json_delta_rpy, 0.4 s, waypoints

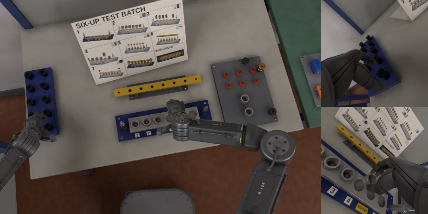R 526 -90 68, 1 0 -100, 99 12 1, 27, tips 14 19 104, 20 59 105, 5 58 105, -9 36 47, -18 35 43. L 501 414 64, 0 0 -100, -97 -23 0, 51, tips 13 -7 104, 20 -71 105, 5 -72 105, -8 -33 56, -18 -33 50. Base. Camera 264 -34 1170, 25 -1 -97, -6 -100 0

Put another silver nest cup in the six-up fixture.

{"right": {"position": {"x": -9.1, "y": 6.9, "z": -13.8}, "rotation": {"roll": 0.1, "pitch": 0.3, "yaw": 0.1}, "grip": 0.15, "thumb": {"thumb_x": 1.8, "thumb_y": 18.1, "thumb_z": -5.0}, "index": {"index_x": -0.9, "index_y": -9.6, "index_z": -1.8}, "middle": {"middle_x": 0.7, "middle_y": -7.2, "middle_z": -1.9}, "ring": {"ring_x": -0.3, "ring_y": -0.6, "ring_z": -0.2}, "little": {"little_x": 0.3, "little_y": 0.0, "little_z": -0.1}}, "left": {"position": {"x": 0.2, "y": -0.2, "z": 0.0}, "thumb": {"thumb_x": 0.1, "thumb_y": 0.2, "thumb_z": 0.0}, "index": {"index_x": 0.0, "index_y": -0.2, "index_z": 0.0}, "middle": {"middle_x": 0.0, "middle_y": 0.5, "middle_z": 0.1}, "ring": {"ring_x": -0.1, "ring_y": -0.8, "ring_z": -0.7}, "little": {"little_x": 0.6, "little_y": 0.5, "little_z": -0.7}}, "base": {"forward": 0.1, "left": 0.1, "turn_left": 0.0}}
